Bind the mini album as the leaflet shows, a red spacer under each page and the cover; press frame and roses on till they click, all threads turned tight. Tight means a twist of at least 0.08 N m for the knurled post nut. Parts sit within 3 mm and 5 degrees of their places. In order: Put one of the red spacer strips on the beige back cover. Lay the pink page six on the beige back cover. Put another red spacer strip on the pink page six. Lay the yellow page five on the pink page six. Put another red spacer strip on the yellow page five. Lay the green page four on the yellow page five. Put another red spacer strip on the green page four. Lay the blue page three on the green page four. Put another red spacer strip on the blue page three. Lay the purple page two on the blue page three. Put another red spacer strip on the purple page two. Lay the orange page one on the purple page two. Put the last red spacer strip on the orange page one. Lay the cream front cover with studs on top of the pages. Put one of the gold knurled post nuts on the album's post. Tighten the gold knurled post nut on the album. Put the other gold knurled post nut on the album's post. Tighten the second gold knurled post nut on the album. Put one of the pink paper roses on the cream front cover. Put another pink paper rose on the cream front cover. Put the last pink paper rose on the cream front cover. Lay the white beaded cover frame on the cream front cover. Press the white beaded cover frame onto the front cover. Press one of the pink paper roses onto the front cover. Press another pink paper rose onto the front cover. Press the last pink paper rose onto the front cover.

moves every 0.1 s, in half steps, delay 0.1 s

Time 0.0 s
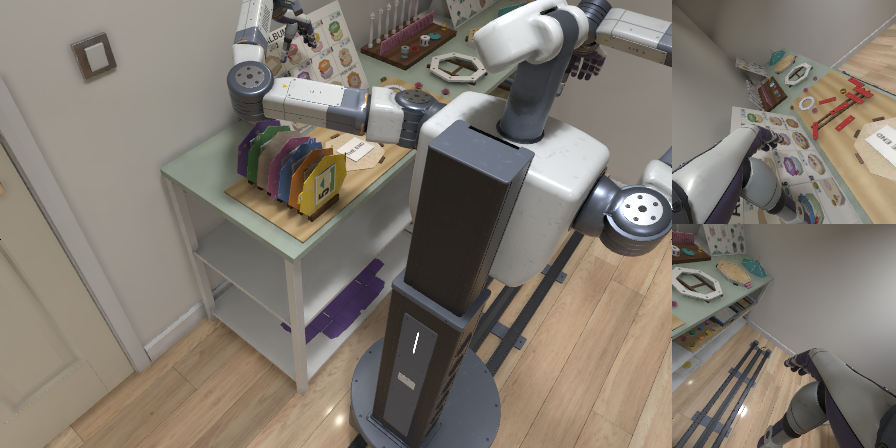C547 R650661521500600500566500575096t515488623i521606624m504606625r487607622l472604602e688612439 L481668573500600500434500425096t515512623i521394624m504394625r487393622l472396602e461643479

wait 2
Ri501500500r500489501l500498501
Ri502500500m501500500r500458494l502476507
Rm502500500r502437467l506446496
Rm502500500r503451448l507440468
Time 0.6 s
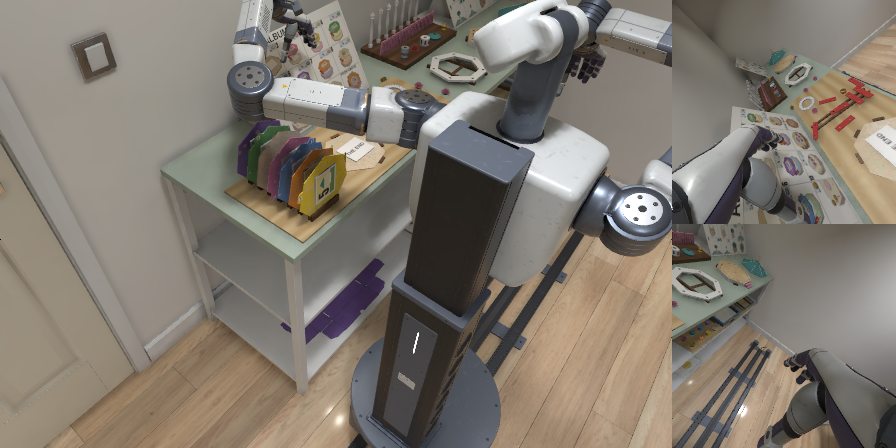C547 R650661521500600500566500575096t515488623i523605624m505606625r487575619l473587608e688612439 L481668573500600500434500425096t515512623i521394624m504394625r487393622l472396602e461643479

Ri501500500l505463455
Rl501490466
hold
Rr500500498l500502495
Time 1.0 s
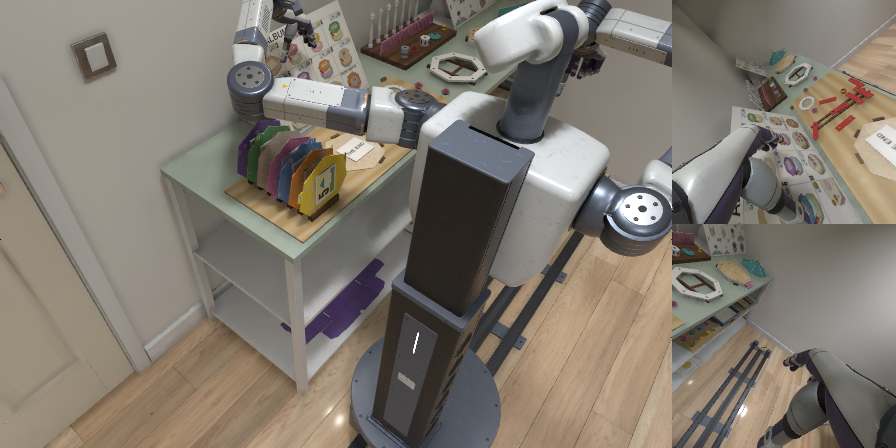C547 R650661521500600500566500575096t515488623i524605624m506606625r490539570l478538563e688612439 L481668573500600500434500424096t515512623i521394624m504394625r487393622l472396602e461643479

Rr500501496l501501497
R498502499499500504500r500501496
R493506497500502510500r500500498l500500499e503502497
R487510497500504516500r500500499
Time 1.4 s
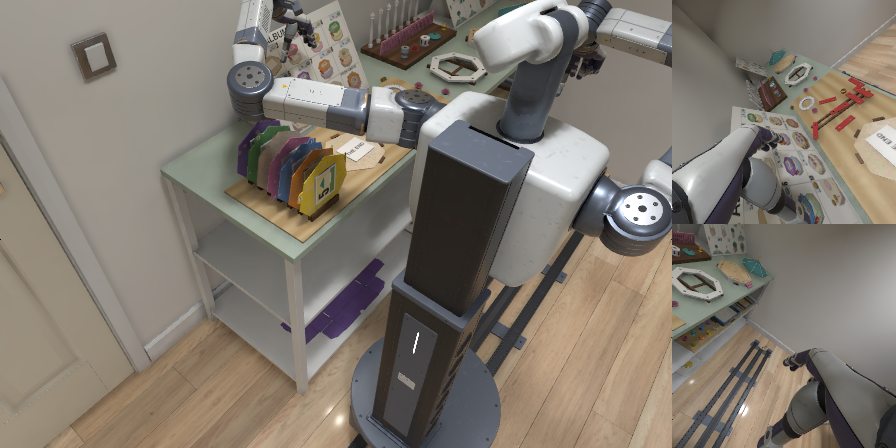C547 R649661521498600500566501575096t515488623i524605624m506606625r490540567l479539560e689612439 L480668573500600500434500424096t515512623i521394624m504394625r487393622l472396602e461643479

R481512496499506523500e504498493
R474514494497510531500e508500490
R470514493497512540500e509500488
R463514492497516548500e515506486
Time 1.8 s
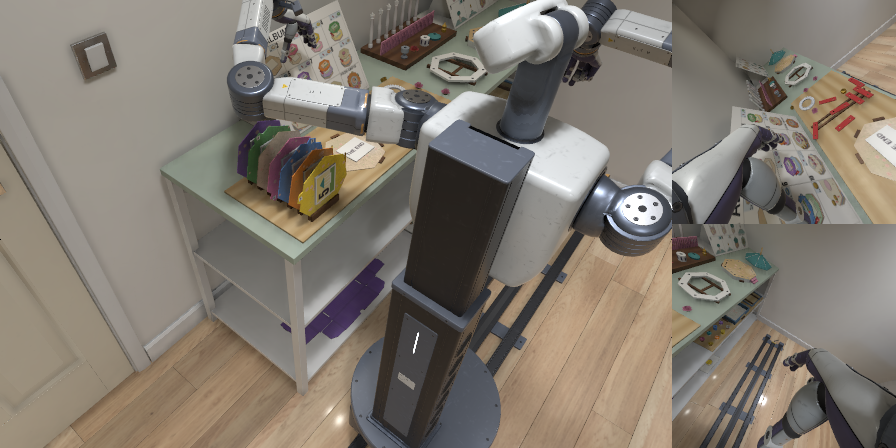C547 R645663520481598499568513572096t515488623i524605624m506606625r490540566l479539560e690612438 L480668573500600500434500425096t515512623i521394624m504394625r487393622l472396602e461643479

R459508493496520554500e517506484
R453502492496524561500e516506482
R451494493495528567500e518508479
R452484497492534572500e519510477
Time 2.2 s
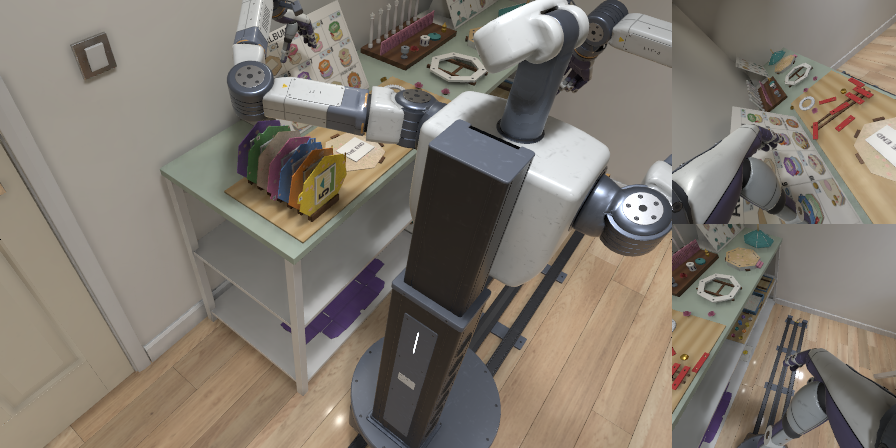C547 R633664519442581503566545560096t515488623i524605624m506606625r490540566l479539560e693614434 L481668573500600500434500425096t515512623i521394624m504394625r487393622l472396602e461643479

R453472503490540578500e521510477
R461458507487544583500e521510475
R469444516484550590500e524514472
R483434523481556595500e524514470
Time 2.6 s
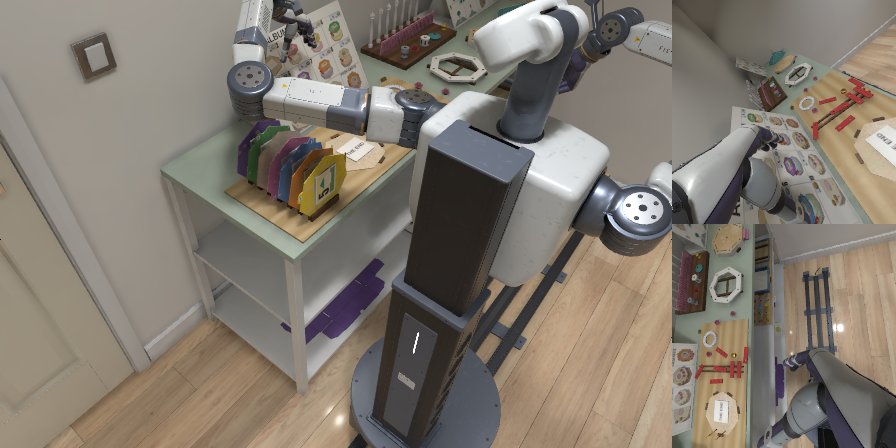C547 R624655521411540521545581537096t515488623i524605624m506606625r490540566l479539560e697615429 L481668573500600500434500425096t515512623i521394624m504394625r487393622l472396602e461643479

R501426531478560598500e523514468
R523422538474564600500e523514466
R547420544471566603500e523516466
R573424549469568606500e523518466
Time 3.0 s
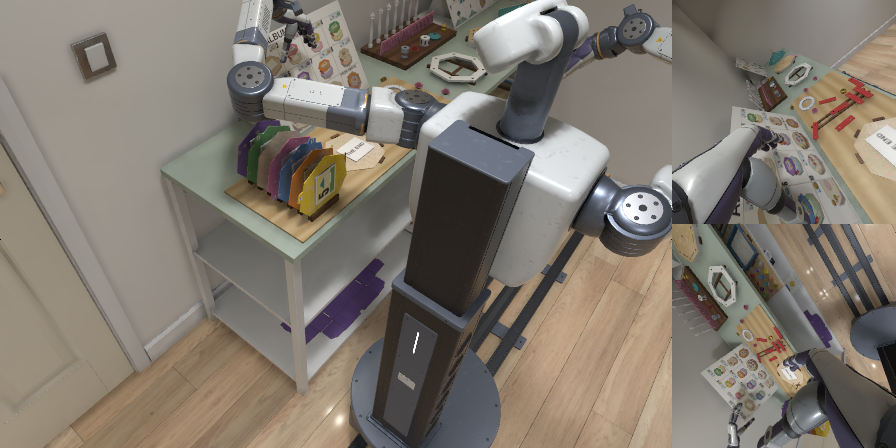C547 R626640528415493552500599515096t515488623i524605624m506606625r490540566l479539560e700617425 L480668573500600500434500425096t515512623i521394624m504394625r487393622l472396602e461643479

R598432549466570609500e522518464
R622448546464572611500e522518462
R641468539462572611500e520518462
R655492530460572612500
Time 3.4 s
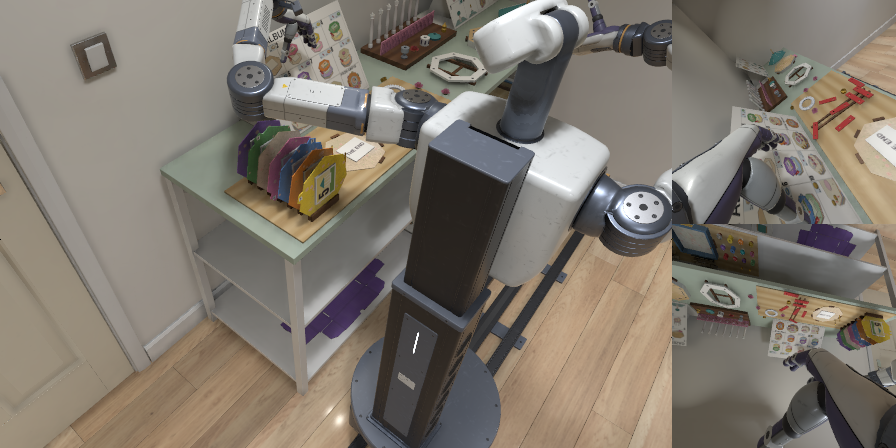C547 R652626540477464591430571510096t515488623i524605624m506606625r490540566l479539560e706621416 L481668573500600500434500425096t515512623i521394624m504394625r487393622l472396602e461643479

R660512518460572610500
R665534505462572610500
R660554489464572609500
R650576473463570607500e514520464
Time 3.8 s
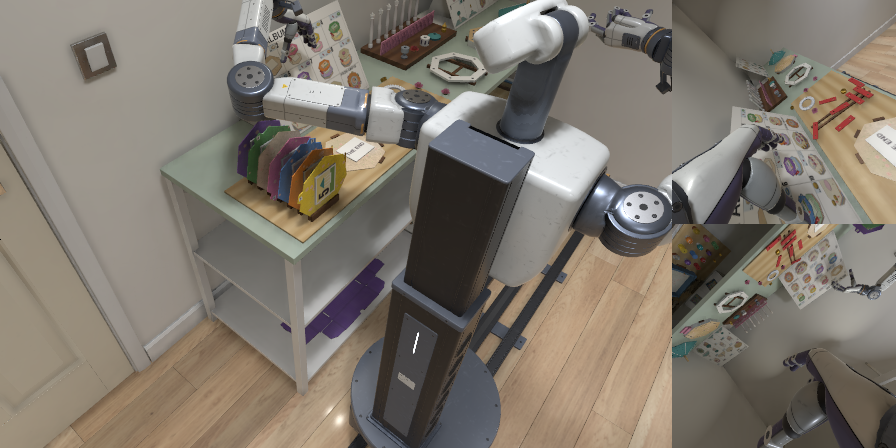C547 R682631542533491594409521535096t515488623i524605624m506606625r490540566l479539560e708623410 L480668573500600500434500425096t515512623i521394624m504394625r487393622l472396602e461643479

R634588458464568603500e512518464
R616598444466568600500e512520464
R599602432465568598500e511520467
R580604422466566594500
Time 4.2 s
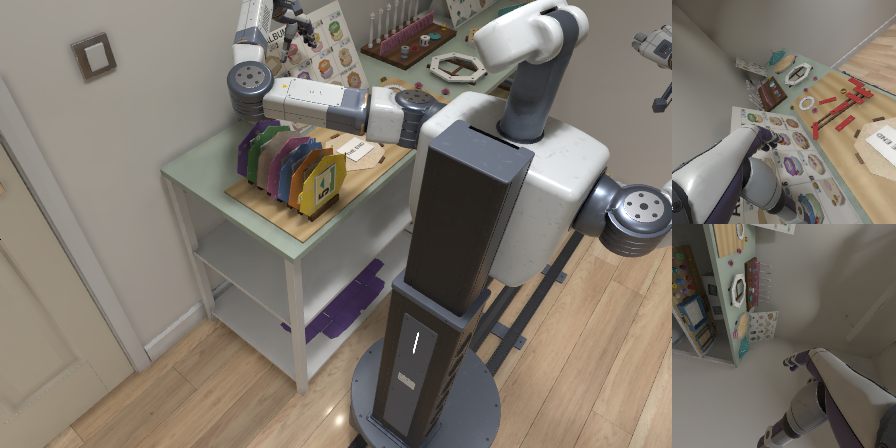C547 R709651532559546566436477573096t515488623i524605624m506606625r490540566l479539560e710626403 L481668573500600500434500424096t515512623i521394624m504394625r487393622l472396602e461643479

R562600416467564588500
R543590412470562581500e508524465
R527576414472558572500e508528465
R516560418475552561500e507530470
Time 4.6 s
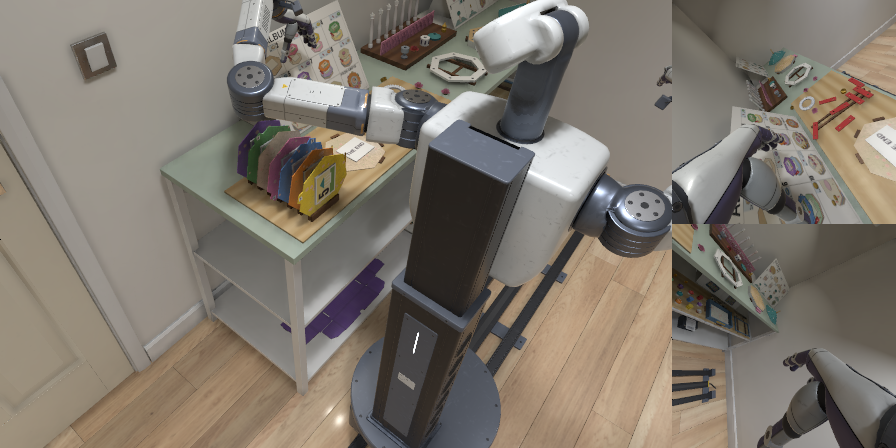C547 R719671514540587529490472596096t515488623i524605624m506606625r490540566l479539560e712631396 L481668573500600500434500425096t515512623i521394624m504394625r487393622l472396602e461643479

R507546426479542550500e506530472
R503534436481536541500e504526474
R501524444483530533500e503524479
R499516453487524526500e502522483
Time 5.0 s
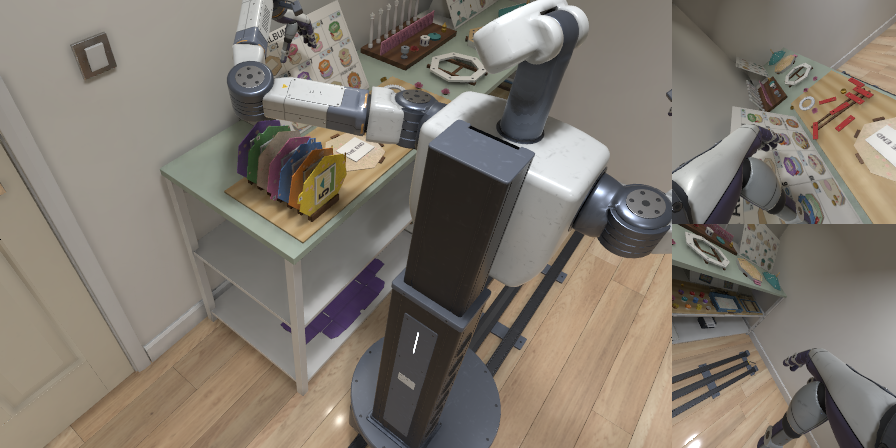C547 R720680499513599508525489596096t515488623i524605624m506606625r490540566l479539560e714637390 L481668573500600500434500425096t515512623i521394624m504394625r487393622l472396602e461643479

R499510461490518519500e502520481
R501506471491514514500e501514487
R501504479494508510500
R502504489497506505500
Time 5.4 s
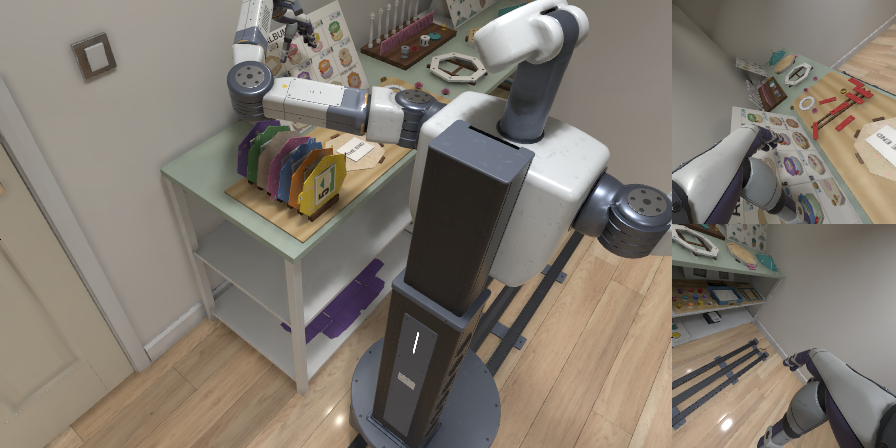C547 R720682492501600500537499593096t515488623i524605624m506606625r490540566l479539560e714641386 L481668573500600500434500424096t515512623i521394624m504394625r487393622l472396602e461643479

R499502496499502502500
hold
hold
hold
B500500501
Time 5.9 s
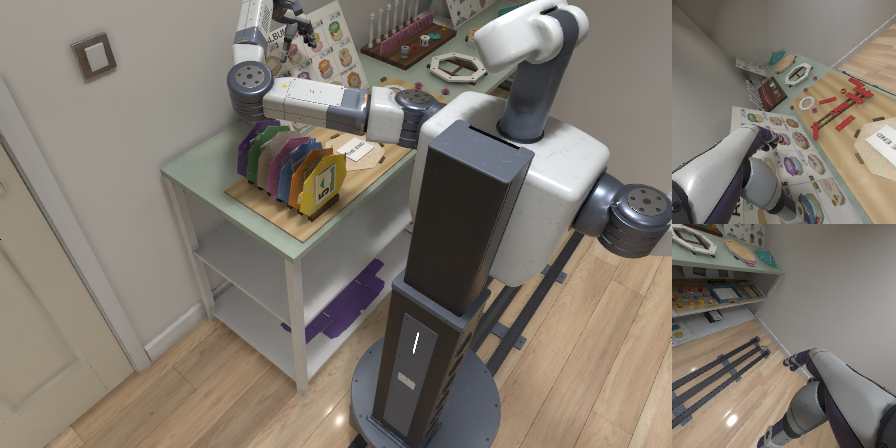C547 R719683491500600500538500593096t515488623i524605624m506606625r490540566l479539560e714641386 L481668573500600500434500425096t515512623i521394624m504394625r487393622l472396602e461643479

B500500505
B500500512
B500500521
B500500529
